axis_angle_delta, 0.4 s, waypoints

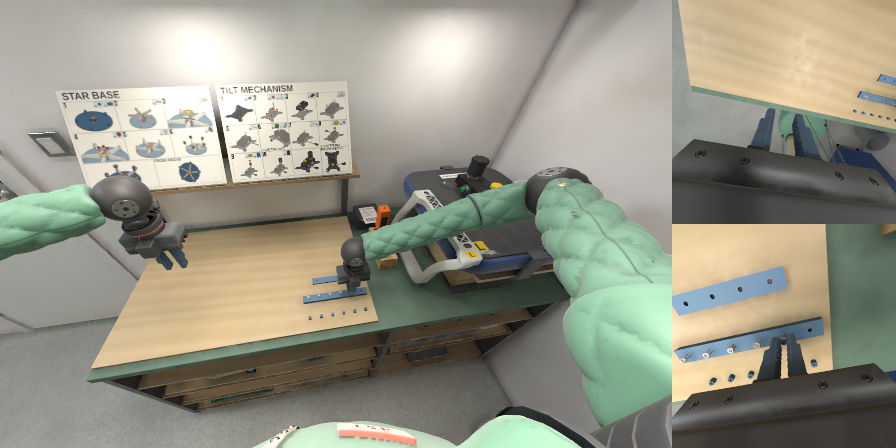R 574 -108 794, 0 0 -100, 6 -100 0, 10. L 535 371 1059, 0 0 -100, 6 -100 0, 26. Base. Head -6 43. Camera 145 -5 1532, 72 -7 -69, -10 -100 0

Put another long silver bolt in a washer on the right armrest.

right position: 1.4 -7.8 12.5; rotation: 0.85 -0.52 -0.12 0.1; gripper: 0.0
left position: -0.1 -0.1 0.1; rotation: 0.99 -0.13 -0.03 0.1
base: 0.0 0.0 0.0
